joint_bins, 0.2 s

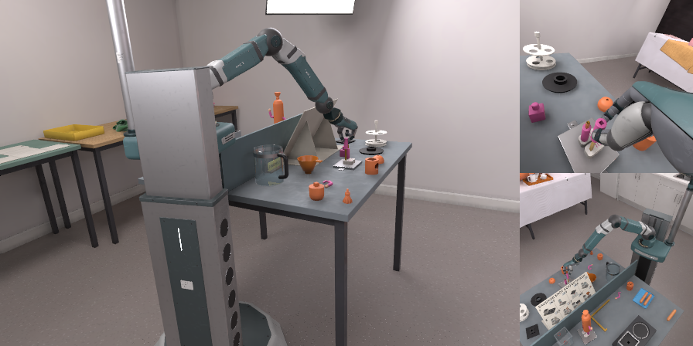R joints 42 56 86 -6 39, 601 -441 129, 41 14 -90, 30 -95 -1, 4, tips 17 33 124, 16 60 126, 7 45 62. Torso joints 725. Base. Camera -1087 -637 536, 89 33 -31, 33 -94 -7

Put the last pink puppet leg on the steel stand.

128 136 124 124 128 0 128 128 128 128 128 128 128 128 128 128 128 128 128
